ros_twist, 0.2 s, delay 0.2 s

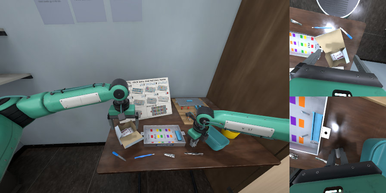R 479 -299 782, 0 0 -100, 43 -90 0, 16. L 494 83 920, 0 0 -100, 0 100 0, 110. Base. Camera 145 -4 1297, 86 -3 -50, -4 -100 0

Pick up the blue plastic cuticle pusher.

right_twist: {linear: {x: 0.000, y: 0.000, z: 0.000}, angular: {x: 0.00, y: 0.00, z: 0.00}}
right_gripper: {position: 0.015}
left_twist: {linear: {x: -0.038, y: -0.060, z: 0.002}, angular: {x: 0.00, y: 0.00, z: -0.94}}
left_gripper: {position: 0.060}
cmd_vel: {linear: {x: 0.000, y: 0.000}, angular: {z: 0.00}}
